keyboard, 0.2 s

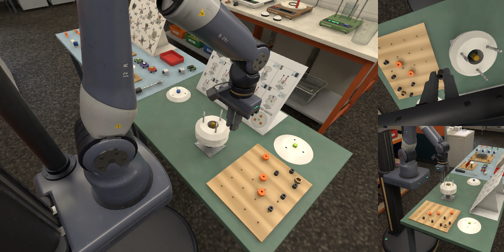R 139 446 436, 0 100 -1, -64 1 77, 13. Base. Camera 644, 1 72 69, 100 -2 0

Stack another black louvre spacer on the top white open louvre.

> a9 r10 w41 x4
